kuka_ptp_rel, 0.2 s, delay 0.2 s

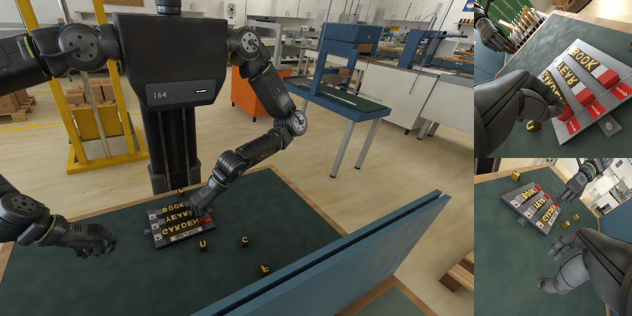R joints 12 80 -57 111 108 -39 -85, 291 -295 954, 0 0 -100, 4 100 0, 38, tips 13 14 105, 20 64 105, 5 64 105, -8 34 56, -18 33 50. L joints 23 36 -78 116 41 -49 -19, 246 -5 915, 0 0 -100, 1 100 0, 0, tips 13 -35 105, 20 -42 105, 6 -42 105, -8 -35 51, -18 -34 46. Torso joints 923. Base. Camera 751 -171 1474, -73 42 -54, 46 88 5

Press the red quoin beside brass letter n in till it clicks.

R: GRIP(38.4)
L: PTP_REL {A1 -0.28, A2 -0.38, A3 -0.33, A4 -1.68, A5 0.08, A6 1.23, A7 -0.85}
